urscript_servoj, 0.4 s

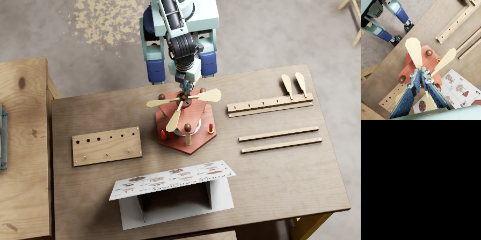R joints 50 18 56 105 -15 66 -139, 457 -18 252, -2 3 -100, 50 86 1, 7. Torso joints 396. Base. Camera 1286 -96 1747, -43 2 -90, 14 99 -4
servoj([0.8680, 0.3171, 0.9703, 1.8304, -0.2546, 1.1595, -2.4282])
rq_move(243)
set_torso([0.396])
set_base([0.000, 0.000, 0.0000])

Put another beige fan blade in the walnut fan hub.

servoj([0.8690, 0.3167, 0.9707, 1.8307, -0.2538, 1.1593, -2.4290])
rq_move(220)
